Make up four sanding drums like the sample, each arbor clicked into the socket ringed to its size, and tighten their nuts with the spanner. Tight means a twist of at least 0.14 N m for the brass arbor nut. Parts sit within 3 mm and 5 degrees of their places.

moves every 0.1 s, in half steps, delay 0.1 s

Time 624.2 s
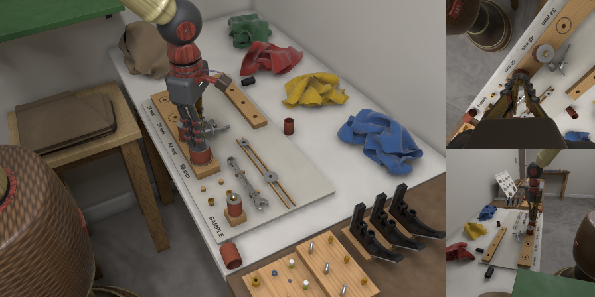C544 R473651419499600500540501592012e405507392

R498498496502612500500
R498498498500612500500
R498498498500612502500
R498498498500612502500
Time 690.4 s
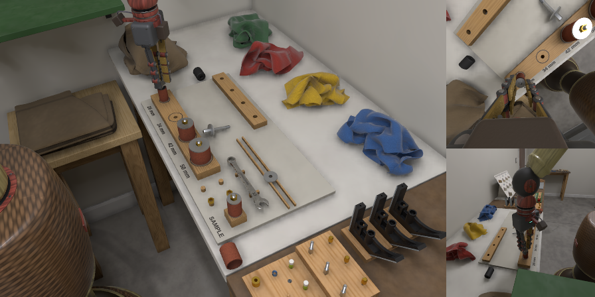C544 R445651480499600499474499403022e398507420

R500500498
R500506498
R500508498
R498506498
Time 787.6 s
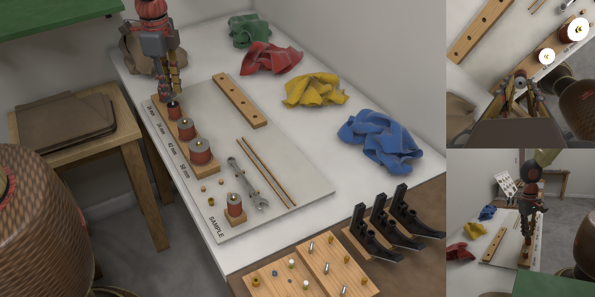C544 R454647460500600500474500403030e399503409

R500516494
R500512496
Re514504514
hold
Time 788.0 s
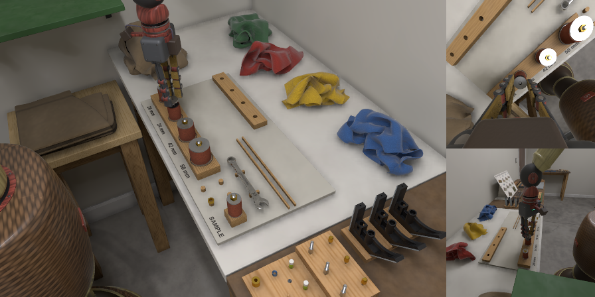C544 R454650459500600500474500403030e400504410

R500496498
hold
hold
R498502498
R498506498
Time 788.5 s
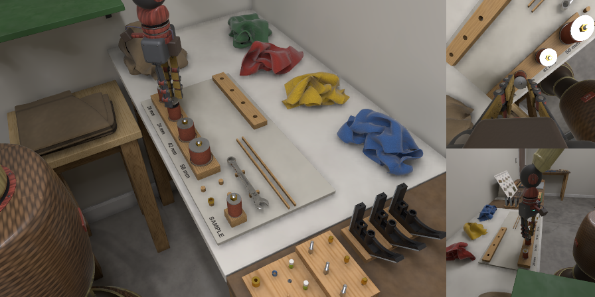C544 R454650459500600500474500403030e401504410

R500508498
R500506498
hold
R498498496500500500511
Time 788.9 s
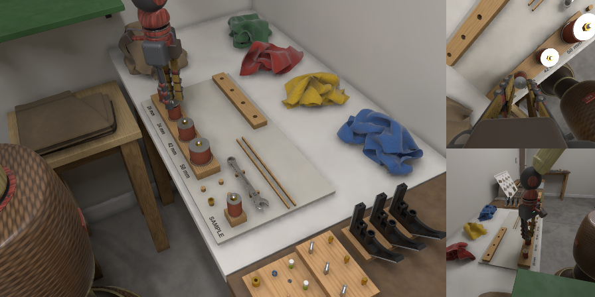C544 R454653459500600500474500403030e402505411

hold
hold
hold
hold
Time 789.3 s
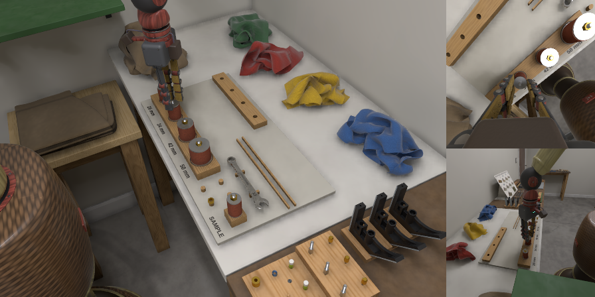C544 R454653459500600500474500403030e402505411

hold
hold
hold
R500484498
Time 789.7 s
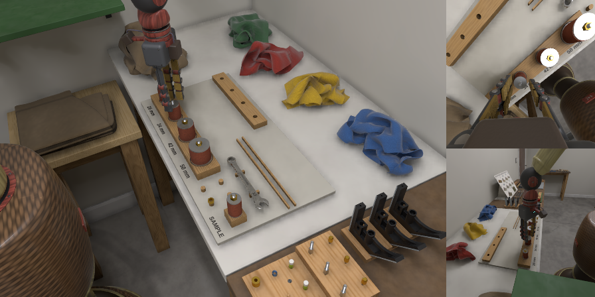C544 R454653459500600500474500403041e402505411

R500472492
R510466466500492500500
R520468434500482500500
R530474410500476500500
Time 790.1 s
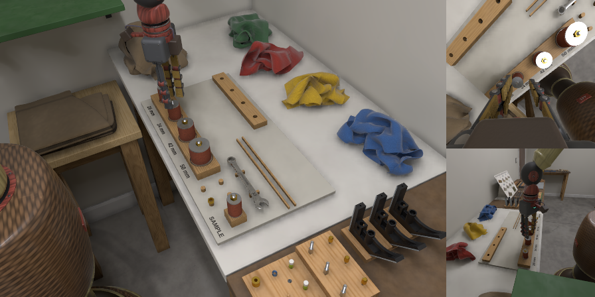C544 R456648455500600500478500402041e400503408

R535482398500474500482
R535488394498472500500
R537492394498470498500
R535496392498470498500
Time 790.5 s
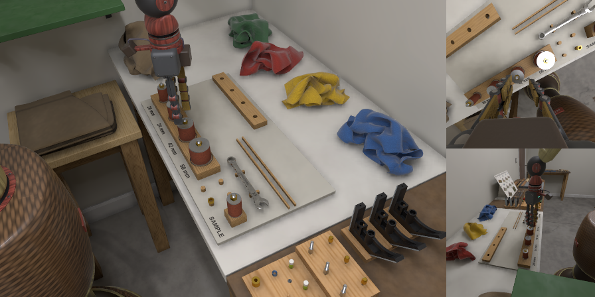C544 R464645431500600501501501400041e400499396

R535498392498470498500
R535506392496470500500
R535518394496472500500
R535536400498474498500
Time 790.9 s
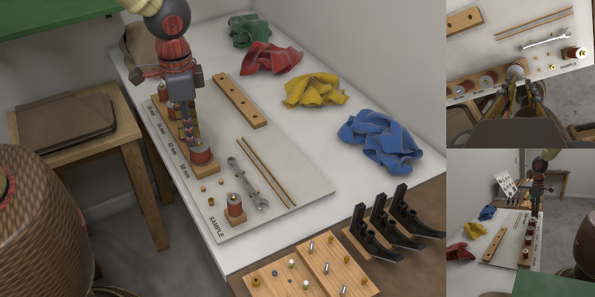C544 R471645412500600501520501402023e402499389

R533548406498474498500
R528552416496476498500
R524550428498480498500
R516538448498486498500
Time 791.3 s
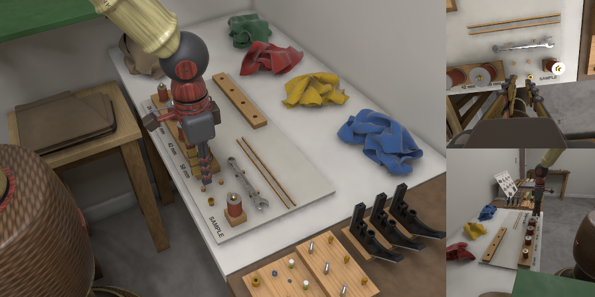C544 R478656393500600501537501407023e411503383

R508522466498492498500
R504508484498496498500
R500500496498498500500
hold
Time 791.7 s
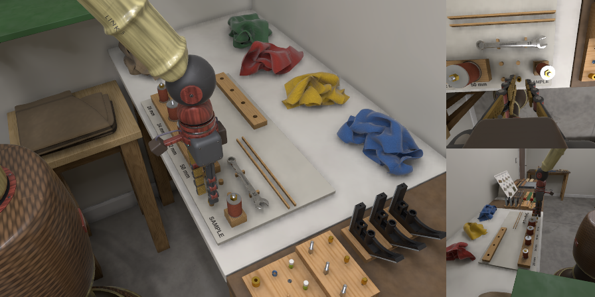C544 R480660387500600501542501409023e416507380

hold
hold
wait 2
R496498502
hold
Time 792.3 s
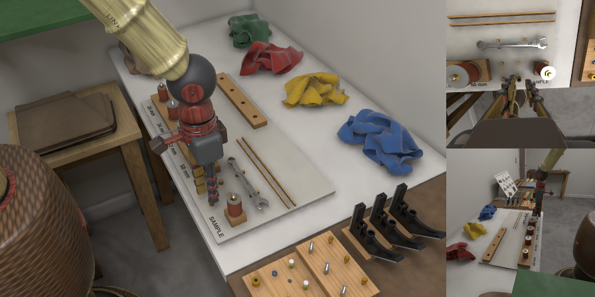C544 R480660387500600500542500409023e416507381

hold
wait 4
R498502500
R498510502
R498518504
